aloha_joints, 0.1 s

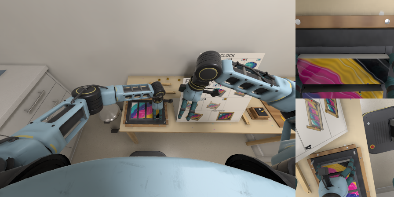R joints 72 58 -70 131 85 -100 -95, 360 -180 231, 0 0 -100, -97 24 0, 112, tips 19 -75 126, 19 75 126, -19 75 126, -19 -75 126. L joints 65 4 -95 73 -110 73 -109, 422 -67 28, -3 -8 -100, -100 2 3, 112, tips 18 65 131, 19 -68 129, -19 -68 130, -19 65 131. Torso joints 761. Base. Head 0 57. Camera 123 -2 647, 54 0 -84, 0 -100 0
[1.126, 0.062, -1.662, 1.276, -1.921, 1.272, -1.895, 1.00, 0.018, 0.065, 0.131, 0.019, -0.068, 0.129, -0.019, -0.068, 0.130, -0.019, 0.065, 0.131, 1.250, 1.006, -1.225, 2.287, 1.486, -1.739, -1.650, 1.00, 0.019, -0.075, 0.126, 0.019, 0.075, 0.126, -0.019, 0.075, 0.126, -0.019, -0.075, 0.126, 0.761, 0.000, 0.000, 0.000, 0.001, 1.001]

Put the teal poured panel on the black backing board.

[1.130, 0.059, -1.662, 1.267, -1.917, 1.280, -1.901, 0.91, 0.018, 0.052, 0.134, 0.019, -0.047, 0.135, -0.019, -0.047, 0.135, -0.019, 0.049, 0.135, 1.250, 1.005, -1.225, 2.286, 1.486, -1.739, -1.650, 1.00, 0.019, -0.076, 0.126, 0.019, 0.075, 0.126, -0.019, 0.076, 0.126, -0.019, -0.074, 0.126, 0.761, 0.000, 0.000, 0.000, 0.004, 1.000]
